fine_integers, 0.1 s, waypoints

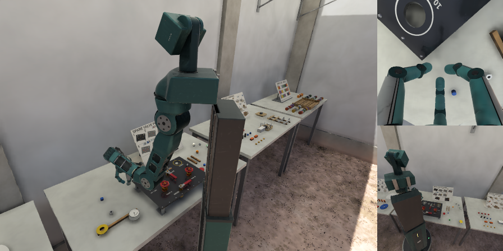R 369 -252 89, -4 -2 -100, 42 91 -3, 26, tips 0 -27 151, 16 9 150, -16 9 150. Base. Camera 24 683 899, -1 -91 -42, -100 -1 4
36871,-25155,8915,-6719,-30353,354,2610,0,-2681,15126,1621,936,15045,-1604,926,15042,0,0,0

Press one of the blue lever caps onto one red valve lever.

38483,-24461,8536,-5954,-30601,241,2838,0,-2370,15143,1752,1048,15127,-1830,1036,15125,-35,1,-12
